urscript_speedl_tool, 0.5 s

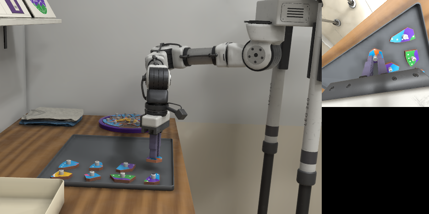R -3 390 1212, -1 100 0, -35 0 -94, 13. Base. Camera 1184, 1 20 98, 100 -4 0

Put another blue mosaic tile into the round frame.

speedl(in_tool([-0.124, -0.229, -0.025, 0.01, 0.00, 1.40]), a=5)
rq_move(255)
set_base([0.000, 0.000, 0.000])
